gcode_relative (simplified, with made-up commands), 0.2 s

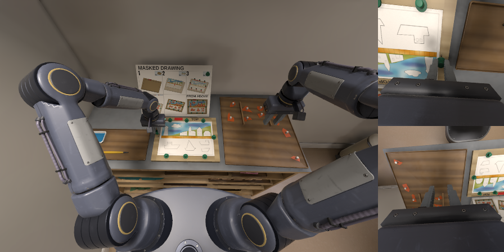R 401 -328 272, 0 0 -100, 0 100 0, 30. L 475 170 81, 0 0 -100, 2 100 0, 14. Base. Head 0 56. Camera 44 0 768, 56 0 -83, 0 -100 0

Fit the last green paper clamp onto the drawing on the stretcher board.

T2 G91 G1 X0.7 Y0.5 Z-15.1 A0.0 B0.0 C0.0 S0.0
